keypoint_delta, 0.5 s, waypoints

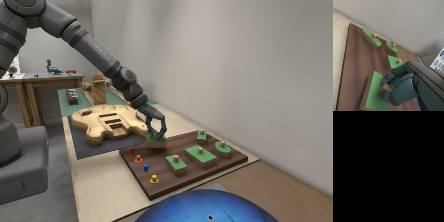R -33 291 610, 0 100 0, 97 0 -25, 10, tips 13 28 104, 20 51 105, 6 51 105. Base. Camera 368, 1 32 95, 100 -2 0

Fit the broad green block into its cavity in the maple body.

R485455570499498486479500513t501508498i499496499m499497498 B500500500
